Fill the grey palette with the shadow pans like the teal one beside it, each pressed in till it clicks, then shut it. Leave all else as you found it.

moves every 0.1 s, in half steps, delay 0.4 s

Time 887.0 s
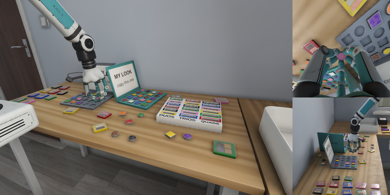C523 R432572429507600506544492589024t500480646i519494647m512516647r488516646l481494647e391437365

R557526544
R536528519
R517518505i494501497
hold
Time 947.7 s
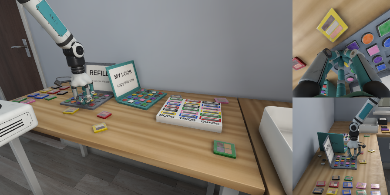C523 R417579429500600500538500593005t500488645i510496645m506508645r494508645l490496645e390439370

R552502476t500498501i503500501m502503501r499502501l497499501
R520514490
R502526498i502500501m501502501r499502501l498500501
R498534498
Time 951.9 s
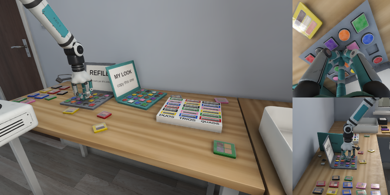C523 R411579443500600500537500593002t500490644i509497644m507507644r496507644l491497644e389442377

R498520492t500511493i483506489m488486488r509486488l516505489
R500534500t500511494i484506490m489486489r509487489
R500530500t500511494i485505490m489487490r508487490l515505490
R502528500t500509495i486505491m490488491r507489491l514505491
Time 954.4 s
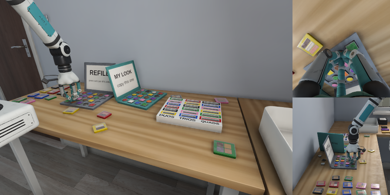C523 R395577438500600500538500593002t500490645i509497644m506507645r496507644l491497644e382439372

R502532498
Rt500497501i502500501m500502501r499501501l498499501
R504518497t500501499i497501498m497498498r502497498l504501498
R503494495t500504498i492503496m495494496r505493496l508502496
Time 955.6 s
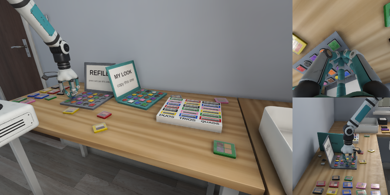C523 R392577450500600499538500593003t500490645i509497645m506508645r495507645l491497645e382442380

R502502502l499499500
Rl499499501
hold
Rl501500500
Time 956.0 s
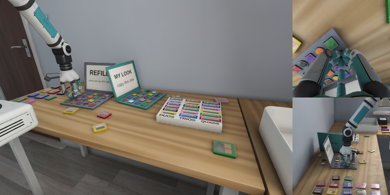C523 R392579451500600500538499593007t500489646i511497646m507510646r494510646l489497646e382443382

hold
hold
R499502496
R499500494502500500500
R500512492
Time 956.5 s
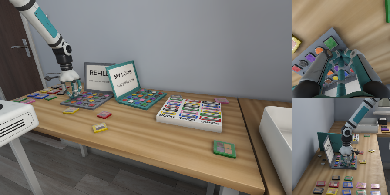C523 R392579451500600500538500593009t500488647i512496647m508511647r493510647l488496647e382443381

R501530494t500499500l501499500
R501538494
hold
R501522494
R501498494i499500500m499498499r500499500l502499500
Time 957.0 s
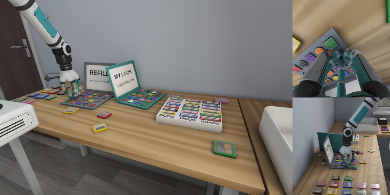C523 R392579451501600501538499593008t500489646i512497646m508511647r493510646l488497646e382443381

R523488483t500503498i494501497m495494496r503495497l506501497
R560486472t500507496i489503494m492489493r506490494l511503494
R562494472t500500501i500500501m500500501r500500501l499500500
R532506486t500499501m501501501r499501501
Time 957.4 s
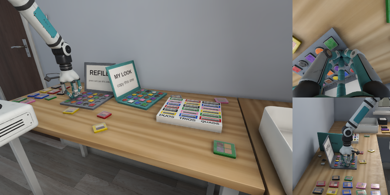C523 R392579451500600500538500593009t500488646i512497646m508511647r493511646l488497646e382443381

R507520497
R500534498
R500540498
hold
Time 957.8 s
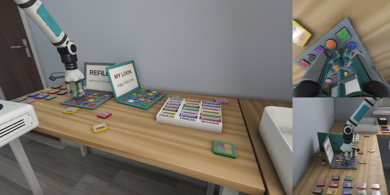C523 R402578447500600500538500593008t500488647i512496647m507510647r493510647l488496646e386442378

R501522496
R502498498l501500501
R510488520
R525486556l501500500
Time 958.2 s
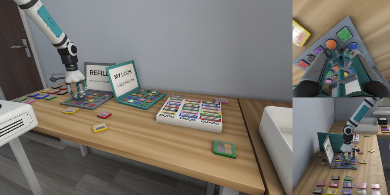C523 R401579447500600501537499593008t500488646i511496646m507510646r492510646l488496646e386442379

R526496558
R514508530
R503520504
R499532496
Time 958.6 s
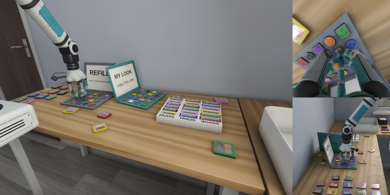C523 R404578452500600500537500593009t500487647i512496647m507510647r492510647l488496647e387444381

R499538496
R499538496
R499522496
R501498496
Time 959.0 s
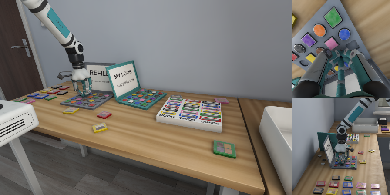C523 R406579457500600501537499593009t500487646i511496647m507510647r492510647l488496647e388446385

R524488485r501499500
R560486472
R562494472r501500500
R531508484
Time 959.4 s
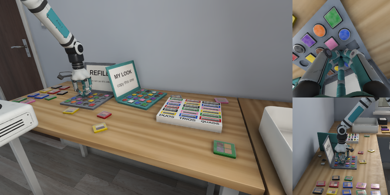C523 R406579456500600500537500593009t500487647i512496647m507510647r492510647l488496647e388446385

R505522495
R500534498
R500540498
hold
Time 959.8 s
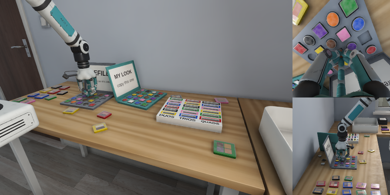C523 R415578452500600500537500593009t500487647i512496647m508510647r493510647l488496647e391445383

R500538498
hold
hold
R500522498t500501500
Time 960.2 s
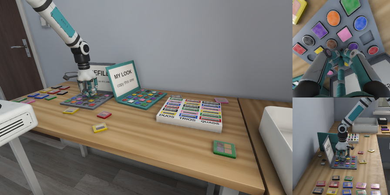C523 R415579452500600501537499593009t500487646i511496646m507510647r493510647l488496646e392445384

R499498496l501501500
R524488487
R560486474t500501500
R562496472
R531508484
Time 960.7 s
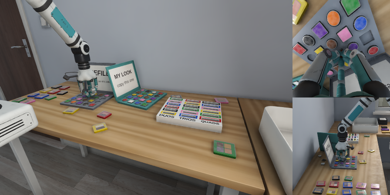C523 R415579452500600500537500593009t500487647i512496647m507510647r493510647l488496647e391445383

R506522497
R498534500
R500538498
R500538498
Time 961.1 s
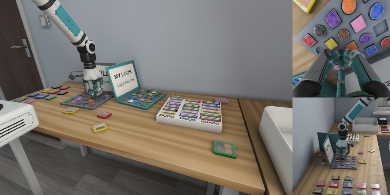C523 R425578448500600500537500593009t500488647i512496647m508510647r493511647l488496647e395445381

R500522498r500499500
R500498498
R504482499500502500500
R513470504502504500500
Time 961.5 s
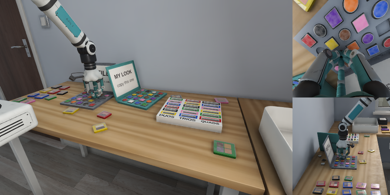C523 R425579448501600501537499593009t500488647i512496647m507510647r493510647l488496647e395445382

R535474513502510500500
R564486524502516498500
R564502524502516498500
R544516516500512498500
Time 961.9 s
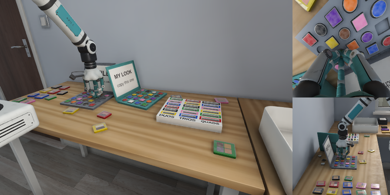C523 R426576449500600501539499592009t500488647i512496647m508510647r493510647l488496647e395445380

R520520506
R506518501
R502524500502500500500
R500534498
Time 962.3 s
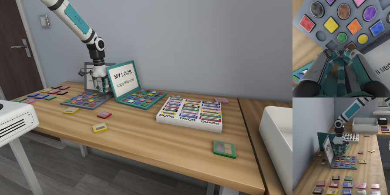C523 R438576454501600501548499588009t500488647i512496647m508510647r493510647l488496647e400448384

R500540498
hold
R500522498
R499498496
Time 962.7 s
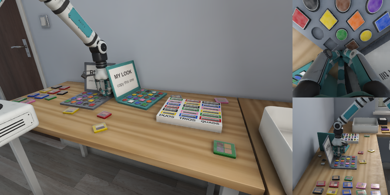C523 R439579454502600502549498587008t500488647i512496647m507510647r493510647l488497647e401449386

R499488496l500499500
hold
R500492498
Rl501500500
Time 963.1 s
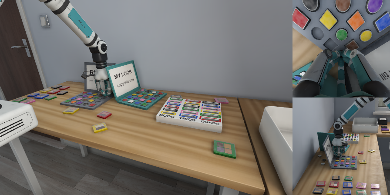C523 R439579454501600501549498587009t500488647i512496647m507510647r492510647l488496647e401450386

hold
R477498507500492500500
R441498522498478502500
R439502524498478502500
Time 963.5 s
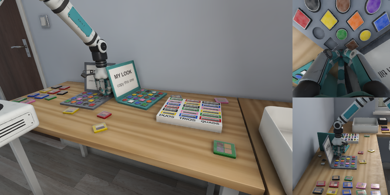C523 R439578454502600501549498587009t500488647i512496647m508510647r492510647l488496647e401449385

R470510512
R496522501
R502534498
R502538498500500502500
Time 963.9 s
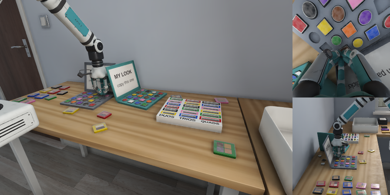C523 R430578458501600500539499592009t500488647i512496647m508510647r492510647l488496647e398449387

hold
R502522498l500501500
R500498498
R477488507
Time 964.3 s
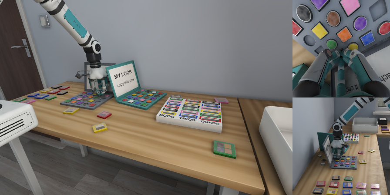C523 R429579458500600501538499593008t500488647i512496647m507510647r493510647l488496647e398450388

R441486522
R439494522l501500500
R469506510
R494522499
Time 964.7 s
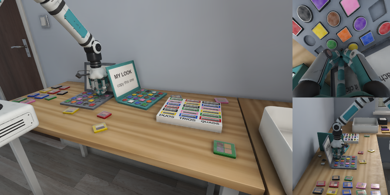C523 R427578459500600500538500593009t500488647i512496647m508510647r492510647l488496647e397449387

R502534498
R501538496
R501538496
R501522496
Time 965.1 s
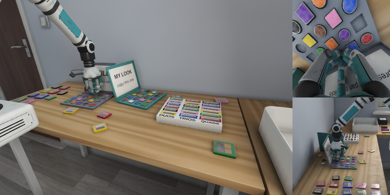C523 R419579462500600501538499593009t500488647i512496647m507510647r493510647l488496647e394449389

R501498496
R479488506
R443486521
R439494522
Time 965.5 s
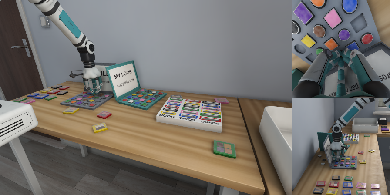C523 R419579462500600501538499593008t500488647i512496647m507510647r493510647l489496647e394450389

R469506508
R496520499
R502534498
R502538498
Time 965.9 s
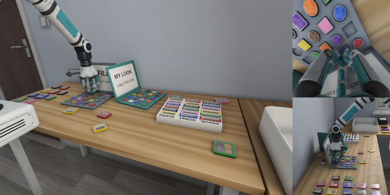C523 R410578466500600500538500593009t500488647i512496647m508510647r492510647l488496647e390449390

R502538498
hold
hold
R502512498
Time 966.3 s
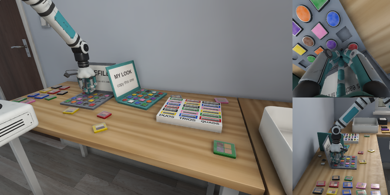C523 R409579466500600501538499592008t500488647i512496647m507510647r493510647l489496647e390450391

R496492499500498500500
R463486511502486500500
R435488523504476497500
R449500518504482497500
R481512506
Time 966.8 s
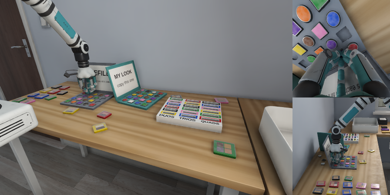C523 R409579466500600500538500593009t500488647i512496647m507510647r493510647l488496647e390450391

R502526498
R504536497500500502500
R504538497i499500499
hold
